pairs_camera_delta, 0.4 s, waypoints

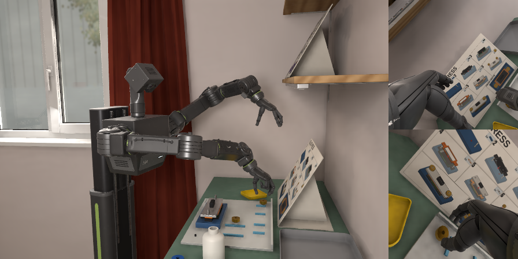R 294 269 1456, 2 99 13, 98 1 -22, 39, tips 13 14 105, 20 65 105, 5 65 105, -8 34 55, -18 33 50. L 327 -24 1501, 2 99 13, -89 -4 45, 81, tips 13 10 103, 18 -89 104, 3 -90 105, -11 -90 102, -24 -88 86. Base. Camera 527, -2 -99 -13

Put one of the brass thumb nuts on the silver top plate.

R: position x=-1 y=+37 z=+4 thumb thumb_x=+0 thumb_y=-1 thumb_z=+0 ring ring_x=+0 ring_y=+0 ring_z=+0 little little_x=+0 little_y=+0 little_z=+0 | L: position x=+0 y=+0 z=+0 rotation rx=+0.1 ry=+0.0 rz=+0.0 | base forward=+0 left=+0 turn_left=+0.0
